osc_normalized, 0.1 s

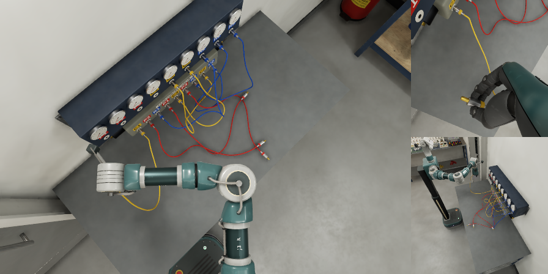R 568 -131 371, 12 65 -75, -5 -75 -66, 10, tips 13 32 124, 22 55 125, 6 58 125, -10 43 56, -22 42 51. Base. Camera 322 -309 1322, 16 -15 -97, -69 -72 0

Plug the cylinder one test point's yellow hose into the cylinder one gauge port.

[-0.001, -0.004, 0.000, 0.000, 0.000, 0.000, 1.00, 0.000, 0.000, 0.000, 0.000, 0.000, 0.000, 0.000, 0.000, 0.000, 0.000, 0.000, 0.000, 0.000, 0.000, 0.000, 0.000, -0.125, 0.000]
